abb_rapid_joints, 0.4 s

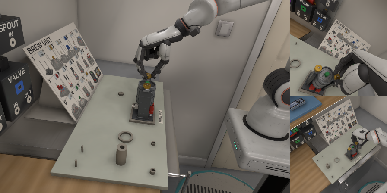R joints 1 -13 128 -12 30 -2, 552 8 1027, 4 0 -100, 100 -6 4, 10, tips 14 51 175, 35 80 177, 9 85 177, -14 58 81, -31 59 73. Torso joints 478. Base. Camera 497 716 1342, 7 -86 -51, -98 -15 12
MoveAbsJ [0.8,-12.9,128.0,-11.6,29.8,-1.8], vmax, fine, tool0;
g_MoveTo 9.7;
Set_thumb [14.1,51.4,174.6];
Set_index [34.6,80.3,176.7];
Set_middle [8.9,84.5,177.4];
Set_ring [-14.3,58.3,81.3];
Set_little [-30.8,58.8,73.4];
Set_torso [477.9];
Set_base [0.0,0.0,0.0];

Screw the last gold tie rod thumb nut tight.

MoveAbsJ [-1.6,-12.9,127.8,-23.6,31.6,14.5], vmax, fine, tool0;
g_MoveTo 0.4;
Set_thumb [32.6,94.5,153.7];
Set_index [29.7,60.5,167.8];
Set_middle [6.9,60.5,165.4];
Set_ring [-15.1,61.3,79.5];
Set_little [-30.2,58.9,72.7];
Set_base [0.0,-0.1,0.0];
